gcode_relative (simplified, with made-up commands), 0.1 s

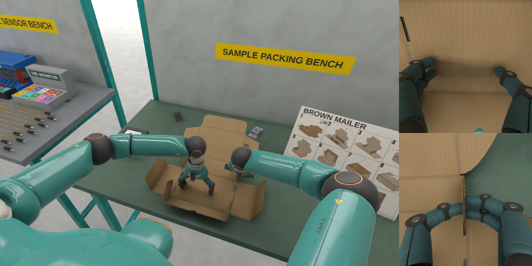R 603 -128 51, 50 5 -87, 5 -100 -3, 0, tips 0 -9 129, 12 6 131, -12 6 130. L 491 19 18, 1 1 -100, -1 -100 -1, 99, tips 0 58 145, 12 -57 146, -12 -58 146. Base. Camera 14 -173 752, 71 26 -65, 34 -94 -1

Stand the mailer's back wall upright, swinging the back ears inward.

T1 G91 G1 X-7.0 Y1.1 Z-2.0 A0.5 B-2.0 C0.0 S0.0
T2 G91 G1 X0.0 Y0.0 Z0.0 A0.0 B0.0 C0.0 S83.9
